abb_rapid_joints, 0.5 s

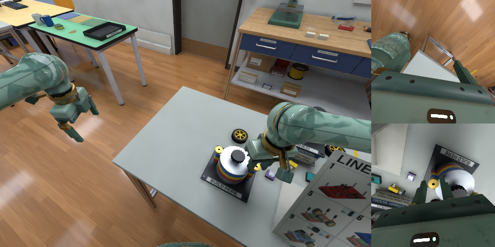R joints 73 57 -83 130 106 -107 -78, 354 -221 111, -1 0 -100, -8 100 0, 32. L joints 73 58 -67 97 115 -113 -20, 490 341 149, 1 0 -100, 100 -6 1, 110. Torso joints 336. Base. Head 0 50. Camera 144 0 568, 64 0 -77, 0 -100 0
T_ROB_R: MoveAbsJ [72.6,56.8,-83.0,129.8,105.5,-106.9,-78.1], vmax, fine, tool0;
T_ROB_R: g_MoveTo 32.4;
T_ROB_L: MoveAbsJ [72.5,57.7,-67.4,97.3,114.8,-113.4,-19.6], vmax, fine, tool0;
T_ROB_L: g_MoveTo 110.0;
Set_torso [336.3];
Set_base [0.0,0.0,0.0];
Set_head [0.1,50.0];

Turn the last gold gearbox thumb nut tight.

T_ROB_R: MoveAbsJ [69.9,56.4,-79.8,129.5,106.3,-109.1,-120.6], vmax, fine, tool0;
Set_base [-0.1,0.0,0.0];
Set_head [-0.1,50.1];
